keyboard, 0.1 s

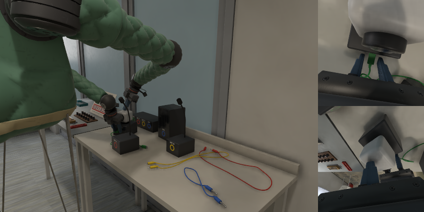R -218 370 1434, -44 90 5, 52 30 -80, 0. L -257 490 1354, 17 93 33, 88 1 -47, 34. Base. Camera 539, 0 24 97, 100 0 0

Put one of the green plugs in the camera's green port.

R> d3 r11 s3 e3 l1 z15 L> f1 w1
